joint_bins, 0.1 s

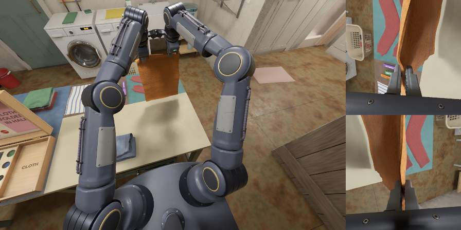R joints -2 43 22 47 -41 74 -73, 684 -188 1178, 42 0 -91, 91 0 42, 5. L joints -29 66 16 16 -44 87 -62, 683 -44 1178, 42 0 -91, -91 0 -42, 7. Torso joints 554. Base. Head -16 56. Camera 42 -21 1556, 54 -16 -83, -28 -96 0

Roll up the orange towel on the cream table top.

131 128 129 135 127 125 130 0 132 121 128 149 129 118 137 15 128 128 128 128 128 128
